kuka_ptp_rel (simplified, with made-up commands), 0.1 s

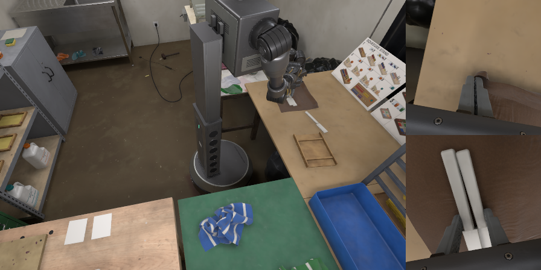R joints 19 -7 -36 72 -7 -93 -32, 476 -34 857, 5 -10 -99, 97 -25 8, 36. L joints 34 -8 -23 47 -3 -61 16, 648 65 860, 34 -6 -94, -19 -98 0, 1. Torso joints 945. Base. Camera -466 -911 1864, 21 60 -77, 93 -37 -4

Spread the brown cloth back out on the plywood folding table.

R: GRIP(52.5)
L: GRIP(0.0)
